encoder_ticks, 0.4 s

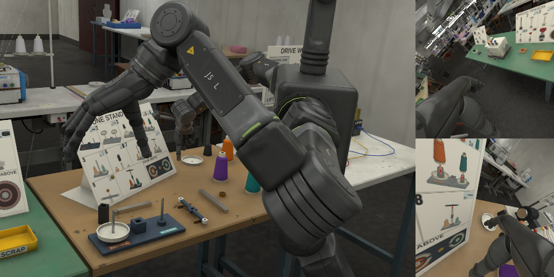R joints 92 70 -124 98 -128 78 -53, 397 -518 98, -1 0 -100, 10 -100 0, 96, tips 15 -12 123, 24 105 125, 6 106 126, -10 40 66, -22 39 60. L joints 115 91 -74 121 84 -100 43, 331 432 453, 0 -1 -100, -96 -29 0, 96, tips 15 12 123, 21 -106 124, 4 -106 125, -13 -107 122, -28 -104 102. Torso joints 377. Base. Camera 93 1070 711, 12 -94 -32, -99 -15 7
3099,2840,639,3166,590,2939,1443,96,15,-12,123,24,105,125,6,106,126,-10,40,66,-22,39,60,3355,3078,1210,3420,3007,914,2539,96,15,12,123,21,-106,124,4,-106,125,-13,-107,122,-28,-104,102,377,0,0,2048

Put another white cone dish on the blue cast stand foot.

3048,2872,657,2971,652,2856,1392,96,15,-12,123,24,106,124,6,106,126,-10,40,66,-21,39,59,3355,3078,1210,3420,3006,914,2539,96,15,12,123,21,-106,124,4,-106,125,-13,-107,122,-28,-104,102,377,0,0,2048
